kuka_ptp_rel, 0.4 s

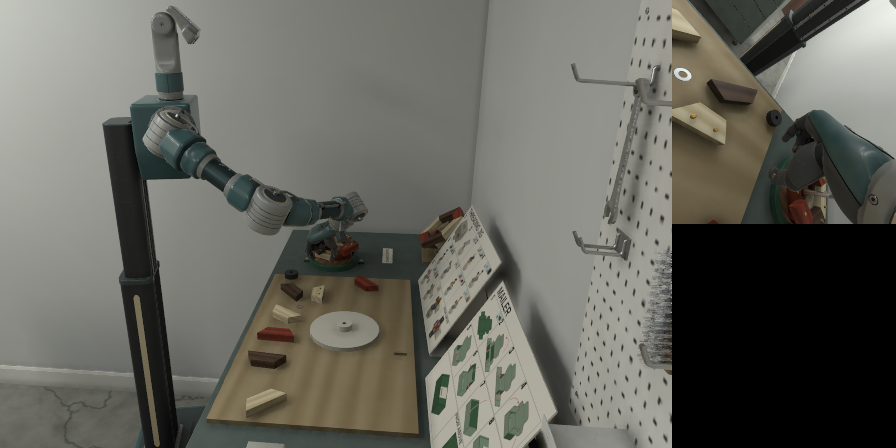R joints 57 33 -76 77 106 -85 -132, 473 -56 957, 11 33 -94, -95 31 -1, 29, tips 15 17 124, 15 77 125, 6 44 74, -10 40 66, -21 39 59. Torso joints 872. Base. Camera 328 -1614 1648, 11 93 -35, 99 -12 0

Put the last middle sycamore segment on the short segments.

PTP_REL {A1 -2.24, A2 2.59, A3 0.21, A4 -0.81, A5 -0.25, A6 -1.92, A7 -9.15}
GRIP(29.1)
